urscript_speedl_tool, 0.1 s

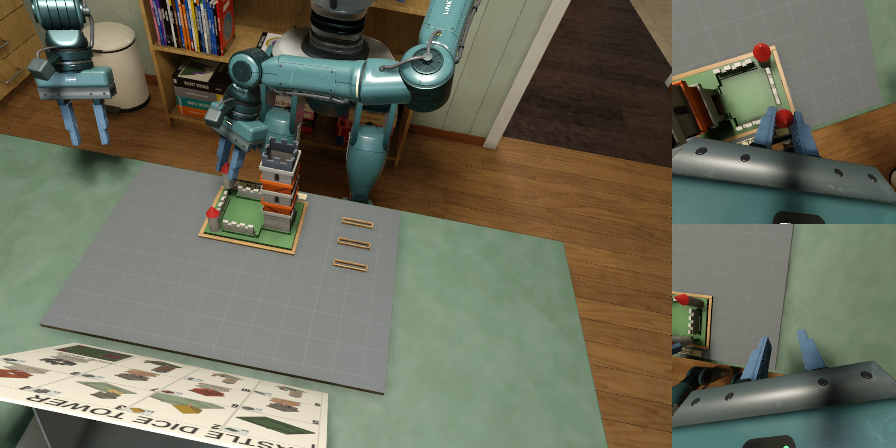R -393 564 627, 7 92 -38, -98 0 -18, 38. L -152 626 633, -23 94 -26, -77 -1 64, 23. Base. Camera 1520, 8 77 63, 99 -10 0

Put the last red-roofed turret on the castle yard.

speedl(in_tool([0.000, 0.000, 0.000, 0.00, 0.00, 0.00]), a=5) # right
rq_move(167) # right
speedl(in_tool([-0.011, 0.002, 0.030, 0.00, 0.00, 0.00]), a=5) # left
rq_move(215) # left
set_base([0.000, 0.000, 0.00])
